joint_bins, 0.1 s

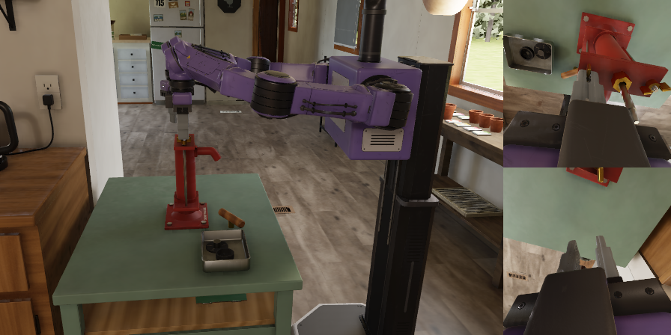R joints 90 23 106 65 -49 -131 -34, 612 -139 282, 0 0 -100, 83 55 0, 26. L joints 97 18 94 70 -44 -122 100, 577 62 282, 0 1 -100, 8 -100 -1, 4. Torso joints 729. Base. Camera 453 1287 616, -5 -94 -33, -100 5 2

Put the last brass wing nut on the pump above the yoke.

128 128 128 128 128 128 128 71 128 128 128 128 128 128 128 109 128 128 128 128
